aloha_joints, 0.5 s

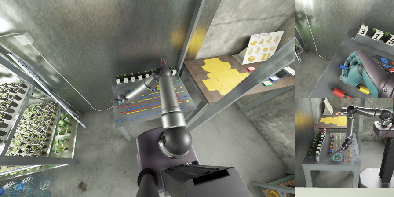R joints 7 85 45 93 28 -38 -37, 549 304 -5, -1 39 -92, 100 1 0, 2, tips 18 34 105, 19 57 107, 7 44 71, -10 40 63, -21 39 57. Torso joints 743. Base. Head -12 58. Camera 10 140 854, 52 -11 -85, -21 -98 0
[0.115, 1.487, 0.792, 1.629, 0.480, -0.656, -0.652, 0.02, 0.018, 0.034, 0.105, 0.019, 0.057, 0.107, 0.007, 0.044, 0.071, -0.010, 0.040, 0.063, -0.021, 0.039, 0.057, 0.743, 0.000, 0.000, 0.000, -0.217, 1.013]

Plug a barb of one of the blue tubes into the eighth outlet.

[0.117, 1.451, 0.795, 1.654, 0.508, -0.654, -0.656, 0.00, 0.019, 0.037, 0.104, 0.020, 0.054, 0.106, 0.007, 0.044, 0.065, -0.010, 0.040, 0.058, -0.021, 0.039, 0.054, 0.743, 0.000, 0.000, 0.000, -0.216, 1.013]
